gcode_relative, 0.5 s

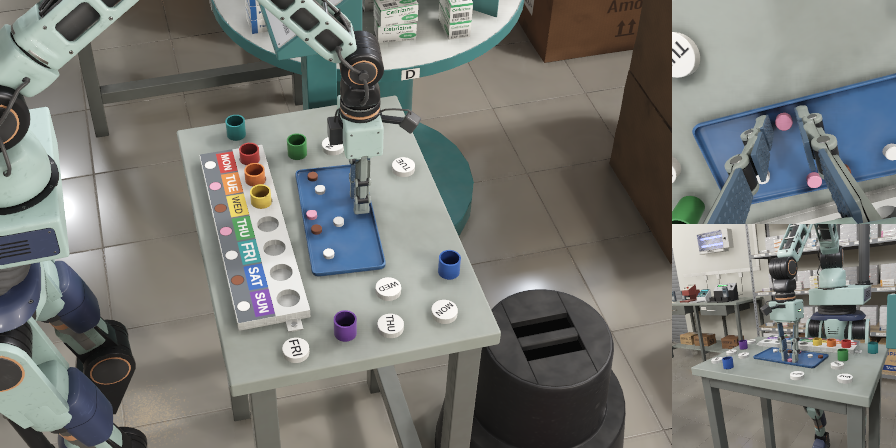R 576 13 27, -1 -1 -100, -9 -100 1, 28. Camera 226 -1313 1329, 16 69 -71, 97 -24 -1

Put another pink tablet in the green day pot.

G91 G1 X0.0 Y0.0 Z0.0 A0.0 B0.0 C0.0 S15.1
